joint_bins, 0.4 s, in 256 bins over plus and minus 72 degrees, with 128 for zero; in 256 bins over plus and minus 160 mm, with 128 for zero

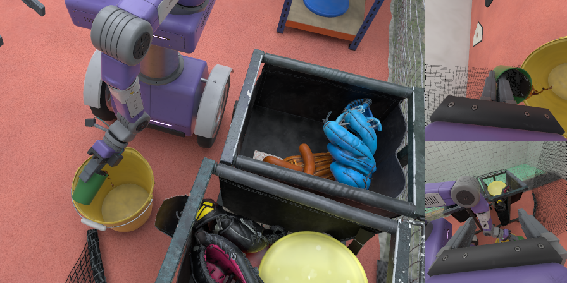R joints 1 8 -12 128 62 56 47, 396 -86 886, 27 86 -42, 96 -29 3, 94. L joints -12 92 -15 96 -16 -61 94, 520 -16 447, 73 -44 -52, -53 11 -84, 9. Torso joints 8. Camera 796 402 1361, -47 -10 -88, -27 96 4

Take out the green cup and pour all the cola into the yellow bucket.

128 128 128 128 128 128 128 255 132 139 128 126 128 98 119 18 128
